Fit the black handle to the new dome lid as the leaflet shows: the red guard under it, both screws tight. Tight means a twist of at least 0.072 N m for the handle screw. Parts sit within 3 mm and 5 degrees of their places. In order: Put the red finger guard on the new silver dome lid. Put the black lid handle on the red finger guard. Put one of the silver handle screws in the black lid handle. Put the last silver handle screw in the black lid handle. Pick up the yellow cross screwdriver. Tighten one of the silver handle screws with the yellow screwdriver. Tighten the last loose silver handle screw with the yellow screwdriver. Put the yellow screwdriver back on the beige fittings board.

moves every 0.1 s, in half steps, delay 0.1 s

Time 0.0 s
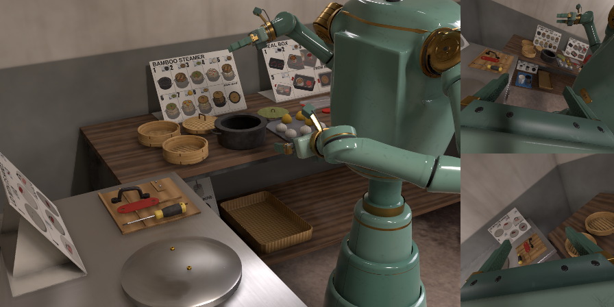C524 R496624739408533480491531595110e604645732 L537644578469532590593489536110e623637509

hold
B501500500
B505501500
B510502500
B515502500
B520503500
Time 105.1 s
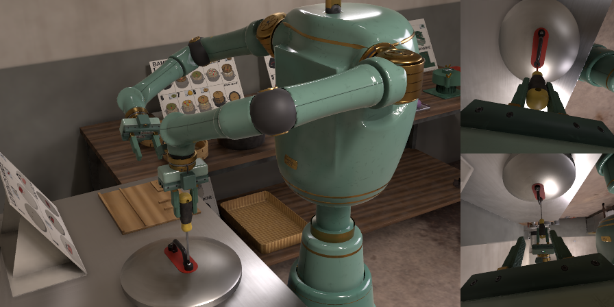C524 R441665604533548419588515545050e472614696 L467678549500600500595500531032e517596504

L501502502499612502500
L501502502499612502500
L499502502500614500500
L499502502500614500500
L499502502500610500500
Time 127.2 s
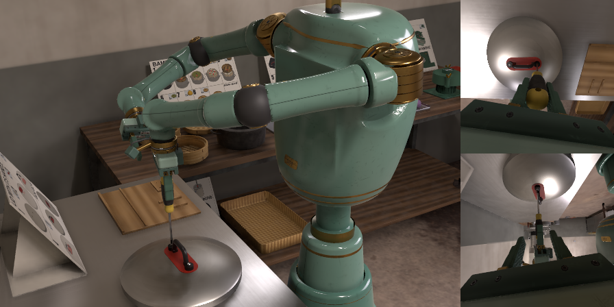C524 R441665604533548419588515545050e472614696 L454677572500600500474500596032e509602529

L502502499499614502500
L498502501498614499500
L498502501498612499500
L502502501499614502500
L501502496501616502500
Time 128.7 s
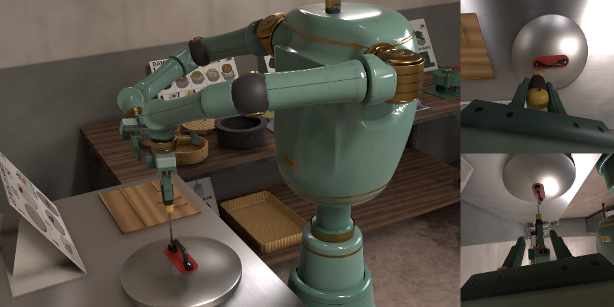C524 R441665604533548419588515545050e472614696 L453677572500600500514500401032e508597532

hold
hold
L501498498502492501500
L501494498502480501500
L501494498502452501500
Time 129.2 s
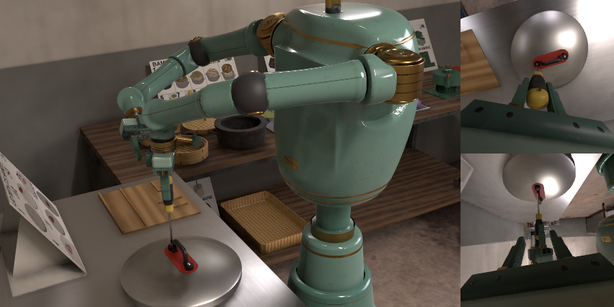C524 R441665604533548419588515545050e472614696 L453677572500600499501499400032e508596532

L499496502500422500500e504510495
L498498499501402498500
L502500499500392500500
L502500499500388500500
L502498499502388501500
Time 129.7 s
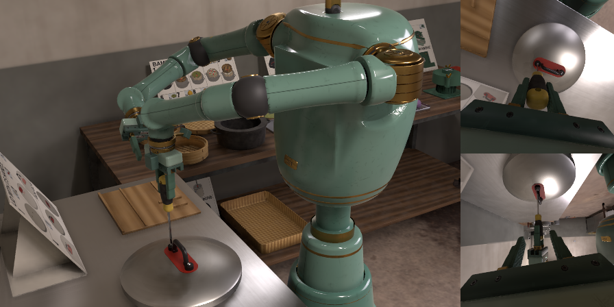C524 R440665604533548419588515545050e472614696 L453677572500600500569500427032e508598531

L502498499502386501500
L502498501500386500500
L504498501500388500500
L501498502500386500500
L502500499502388501500
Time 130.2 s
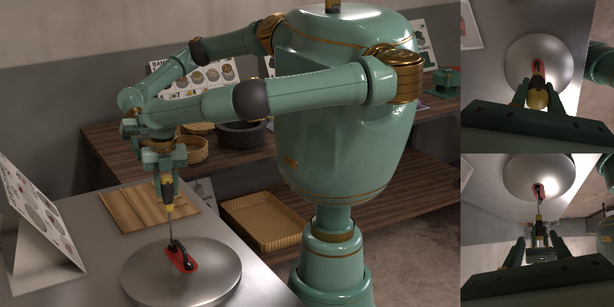C524 R440665604533548419588515545050e472614696 L454677572500600500596500526032e508599530

L502500499502388501500
L502498501500386500500
L499498502501386498500
L501498502500386500500
L502500501500386500500
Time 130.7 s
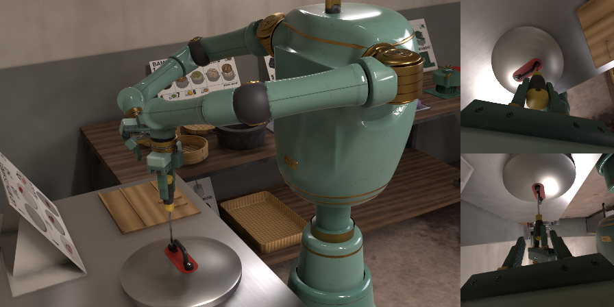C524 R440665604533548419588515545050e472614696 L454677572500600500533500595032e509601529

L500500500500388500500
L498498501501388498500
L501498502500388500500
L502498501500388500500
L503498497502386501500e502518492
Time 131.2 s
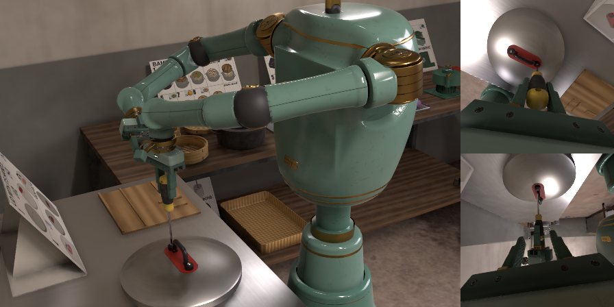C524 R440665604533548419588515545050e472614696 L453677572500600500424500565032e509603529

L500500500500392500500
L500502500500418500500
L501504502500450500500
L499502502500486500500
L500502500500516500500
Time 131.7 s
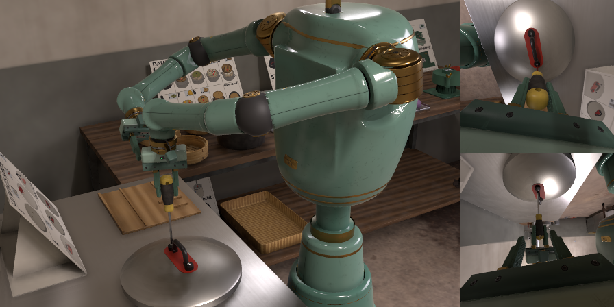C524 R440665604533548419588515545050e472614696 L453677572500600500400500490032e510607529

L501502498502542501500
L501502498502562501500
L504502501499588502500
L502502501499606502500
L500502500500612500500
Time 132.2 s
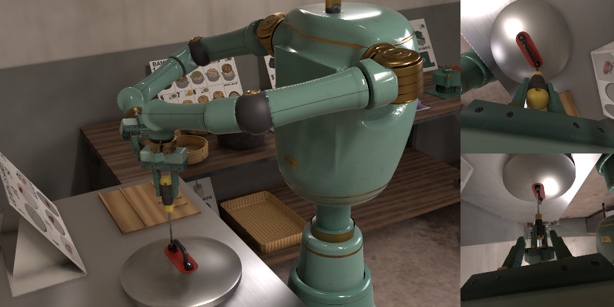C524 R441665604533548419588515545050e472614696 L454677572500600500406500533032e509605529

L500502500500616500500
L502502501499616502500
L502502501499614502500
L502502499499614502500
L502502499499614502500
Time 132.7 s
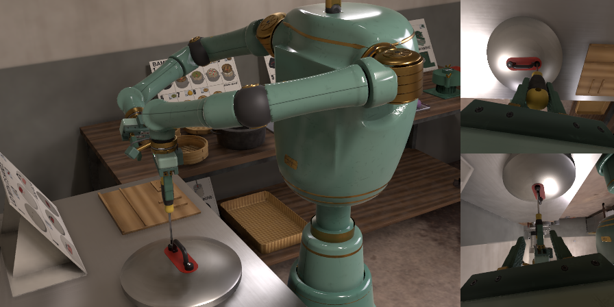C524 R441665604533548419588515545050e472614696 L454677572500600500484500599032e509602529

L499502498500614500500
L499502498500614500500
L501502498499612502500
L500502500499612502500
L500502500499614502500
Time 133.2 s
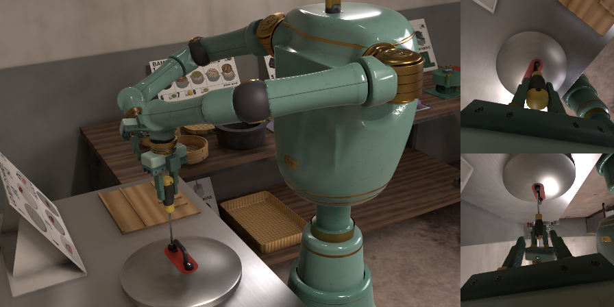C524 R441665604533548419588515545050e472614696 L454677571500600500580500561032e508600530

L500502500499614502500
L500502500499614502500
L496502499500614500500
L496502499500612500500
L499502502499614502500
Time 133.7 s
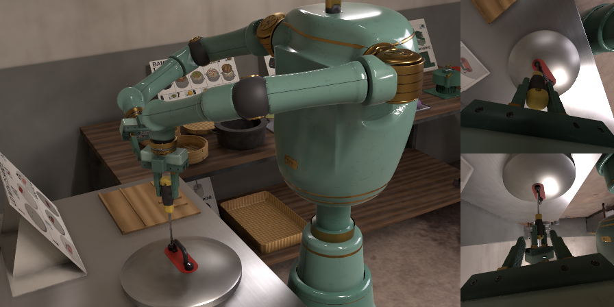C524 R441665604533548419588515545050e472614696 L453677571500600500591500458032e508598531

L501502502499614504500
L499502502499610502500
L501502502499588502500
L501502502499562502500
L499502502500532500500
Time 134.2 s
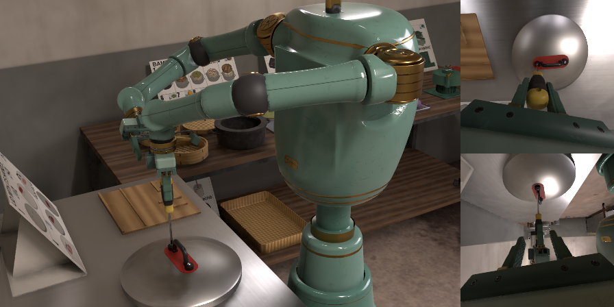C524 R441665604533548419588515545050e472614696 L453677572500600500513500401032e508597532

hold
L501502498502502501500
L501502498
hold
L499500502500498500500
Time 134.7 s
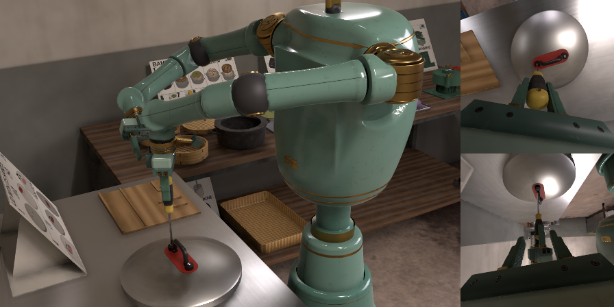C524 R441665604533548419588515545050e472614696 L453677572500600500498500400032e508596531

L499498502500490500500
L499494502500480500500
L501494498502452501500
L501496498502422501500
L502498501500402500500e502510494
